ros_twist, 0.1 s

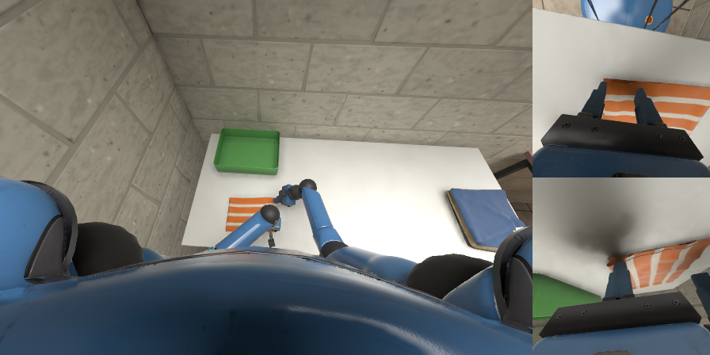R 446 -16 33, 0 57 -82, -100 0 0, 0. L 298 9 50, 1 -1 -100, 1 100 -1, 50. Base. Head 5 62. Camera 94 6 944, 47 4 -88, 9 -100 0

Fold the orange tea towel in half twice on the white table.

right_twist: {linear: {x: -0.001, y: 0.019, z: -0.009}, angular: {x: 0.00, y: 0.00, z: 0.00}}
right_gripper: {position: 0.000}
left_twist: {linear: {x: -0.014, y: -0.054, z: -0.054}, angular: {x: 0.30, y: 0.00, z: 0.30}}
left_gripper: {position: 0.050}
cmd_vel: {linear: {x: 0.000, y: 0.000}, angular: {z: 0.00}}
head: {pan: 0.00, tilt: 0.00}
